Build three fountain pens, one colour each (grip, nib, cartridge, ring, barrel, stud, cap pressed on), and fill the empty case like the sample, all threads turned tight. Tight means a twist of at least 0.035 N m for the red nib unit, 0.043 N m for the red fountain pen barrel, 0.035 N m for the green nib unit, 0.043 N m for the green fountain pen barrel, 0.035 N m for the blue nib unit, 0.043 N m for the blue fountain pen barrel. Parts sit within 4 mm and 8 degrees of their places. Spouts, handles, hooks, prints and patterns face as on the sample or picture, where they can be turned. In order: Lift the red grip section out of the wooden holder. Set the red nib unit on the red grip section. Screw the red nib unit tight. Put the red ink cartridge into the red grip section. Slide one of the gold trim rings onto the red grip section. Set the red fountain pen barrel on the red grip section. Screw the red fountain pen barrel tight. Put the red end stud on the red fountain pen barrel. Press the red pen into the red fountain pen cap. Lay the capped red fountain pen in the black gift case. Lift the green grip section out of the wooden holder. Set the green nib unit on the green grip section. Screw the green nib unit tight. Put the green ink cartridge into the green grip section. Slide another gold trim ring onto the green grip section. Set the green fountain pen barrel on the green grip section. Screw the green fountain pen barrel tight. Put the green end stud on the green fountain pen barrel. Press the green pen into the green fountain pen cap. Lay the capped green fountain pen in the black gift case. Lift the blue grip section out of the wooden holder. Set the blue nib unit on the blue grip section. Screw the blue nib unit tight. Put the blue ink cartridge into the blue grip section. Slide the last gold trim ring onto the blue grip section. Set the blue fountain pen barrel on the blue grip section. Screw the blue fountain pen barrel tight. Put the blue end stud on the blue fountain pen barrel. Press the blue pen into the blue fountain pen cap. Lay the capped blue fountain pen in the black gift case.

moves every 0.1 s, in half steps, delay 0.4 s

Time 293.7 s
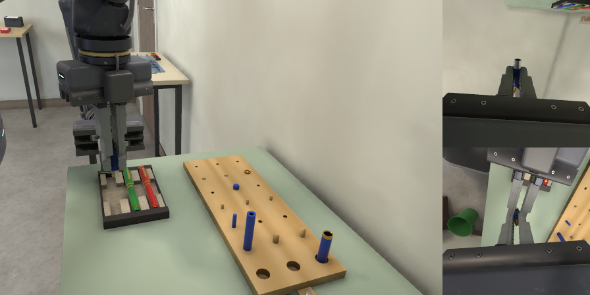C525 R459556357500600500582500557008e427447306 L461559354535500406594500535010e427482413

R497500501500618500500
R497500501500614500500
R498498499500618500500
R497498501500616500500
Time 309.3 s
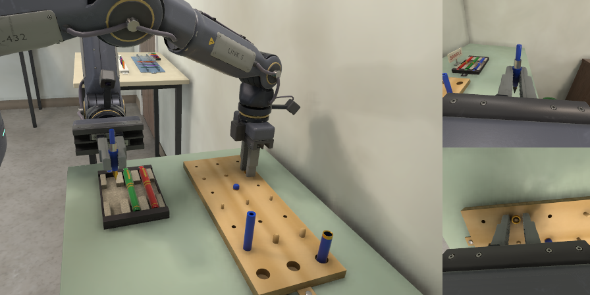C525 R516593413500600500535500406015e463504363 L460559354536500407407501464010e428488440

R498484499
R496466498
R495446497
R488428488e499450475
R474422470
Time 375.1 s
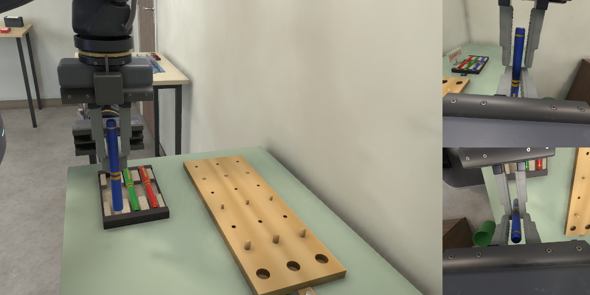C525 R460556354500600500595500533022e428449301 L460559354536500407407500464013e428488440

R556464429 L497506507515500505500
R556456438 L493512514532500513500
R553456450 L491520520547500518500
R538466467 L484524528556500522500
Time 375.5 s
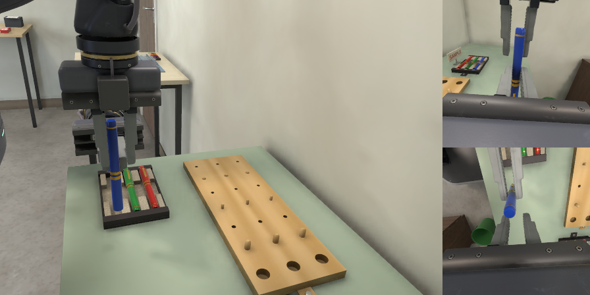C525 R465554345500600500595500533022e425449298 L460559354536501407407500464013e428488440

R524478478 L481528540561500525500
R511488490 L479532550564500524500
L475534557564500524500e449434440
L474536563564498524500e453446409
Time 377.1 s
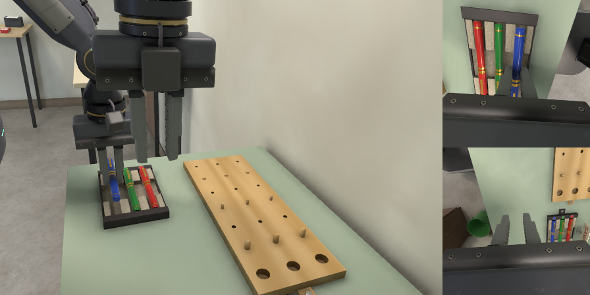C525 R480543330500600500595500533022e420448295 L449587385500600501407500463013e399468373

hold
L497500501502500501496
L498500504507500503508
L497502505511500505500
L498506504
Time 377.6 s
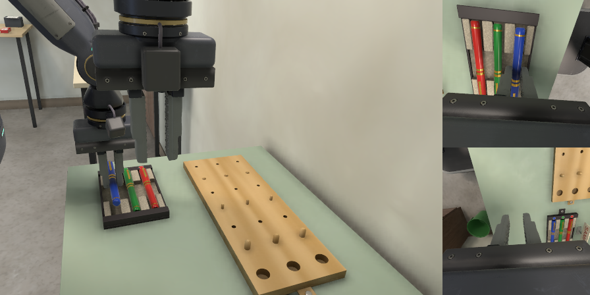C525 R480543330500600500595500533022e420448295 L449588385500600501407501463013e400469373

L499510502503500499500
L497510501
L497510501
L497510501
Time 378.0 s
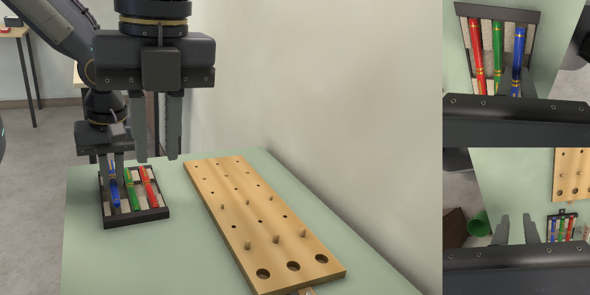C525 R480543330500600500595500533022e420448295 L449589385497600507407500464013e399472370

L499508497
L500508496
L499508497495500497500
L499508502490500497500
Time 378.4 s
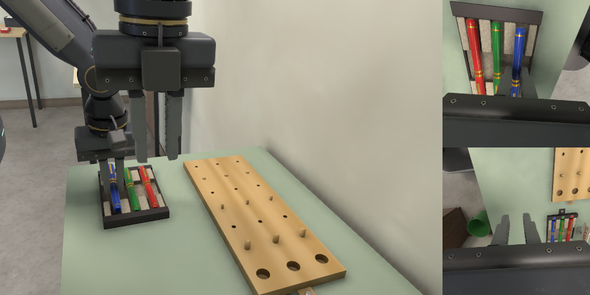C525 R480543330500600500595500533022e420448295 L449591385498600507407501463013e400473369

L498506504491500496500
L499504502495500497500
hold
hold
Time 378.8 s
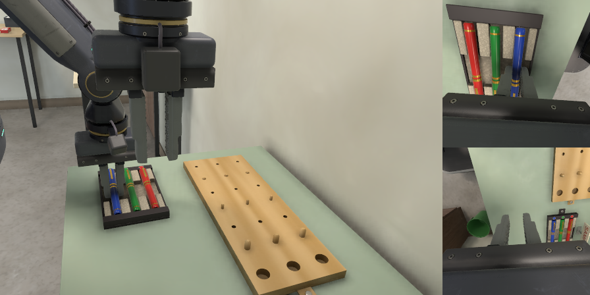C525 R480543330500600500595500533022e420448295 L449593385499600505407501463013e401474369

hold
L497498501501500498510
L497498501501500498506
L497498501500500500500
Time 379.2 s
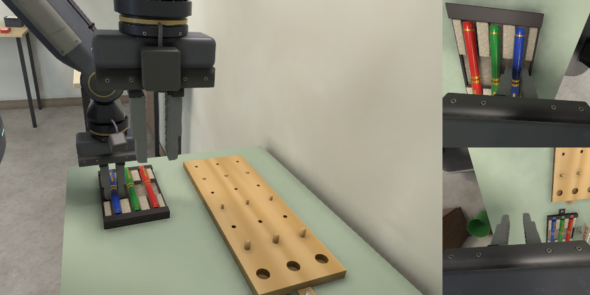C525 R480543330500600500595500533022e420448295 L449594385500600501407500463013e403473373

hold
L499498502
L499494502
L497488501
L496480500
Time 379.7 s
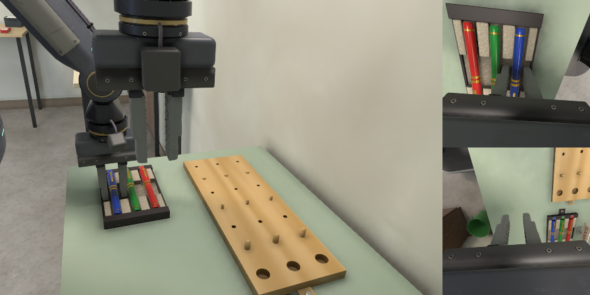C525 R480543330500600500595500533022e420448295 L449594385500600502407501463022e403473372

L497476501
L497474501
L497476501
L497484501
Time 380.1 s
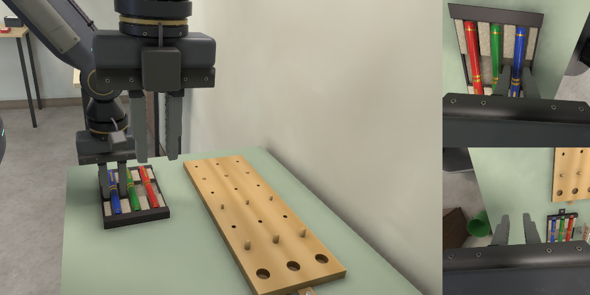C525 R480543330500600500595500533022e420448295 L449593385500600502407501463019e402472372

L497490501
hold
hold
hold
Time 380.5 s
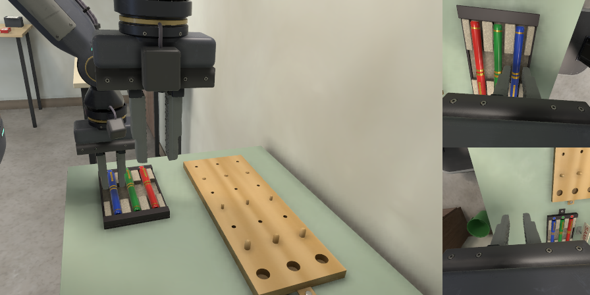C525 R480543330500600500595500533022e420448295 L449588385500600502407501463019e400469373

L500488500
L499474502
L495450506
L491430514e463464507
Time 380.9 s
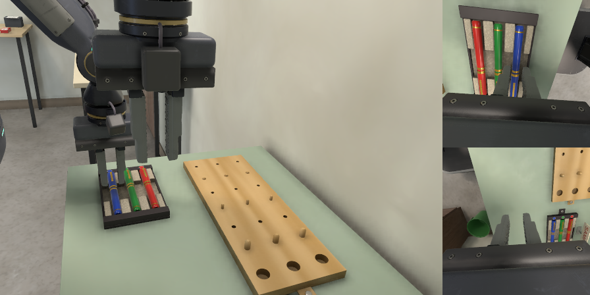C525 R480543330500600500595500533022e420448295 L449587385500600502407500463019e399469373

L486416529
L481414544
L479424550
L478436547
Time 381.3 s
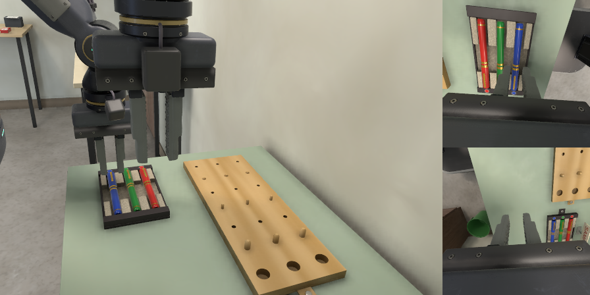C525 R480543330500600500595500533022e420448295 L449579386500600502407501463019e396465374

L484458534
L490474522
L495488511
hold
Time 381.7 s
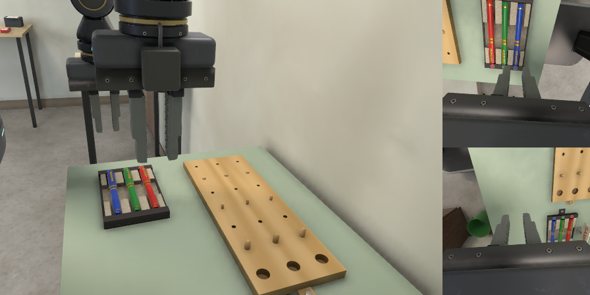C525 R480543330500600500595500533022e420448295 L445562395500600501407501463019e387454380

hold
hold
hold
hold
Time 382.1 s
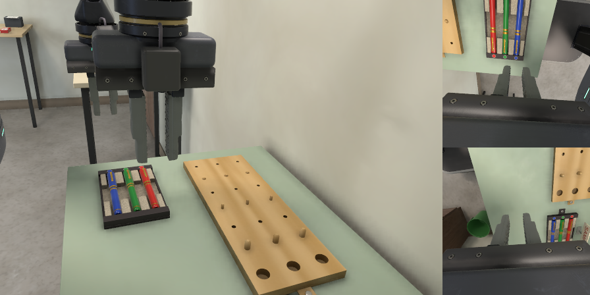C525 R480543330500600500595500532022e420448295 L443557399500600502407500463019e383450383

hold
hold
hold
hold
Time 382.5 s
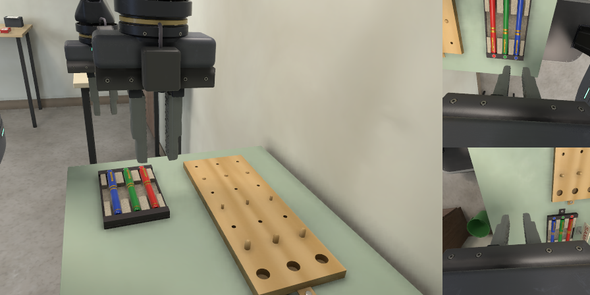C525 R480543330500600500595500533022e420448295 L444557399500600502407500463019e383450383

hold
hold
hold
hold
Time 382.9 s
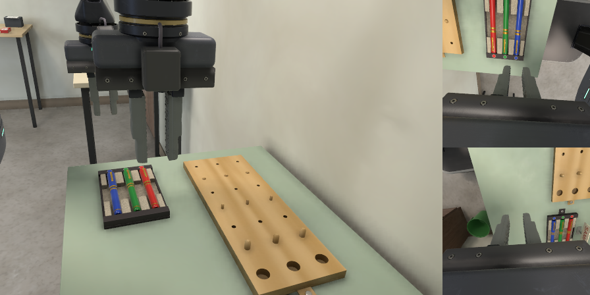C525 R480543330500600500595500533022e420448295 L444557399500600502407500463019e383450383

done
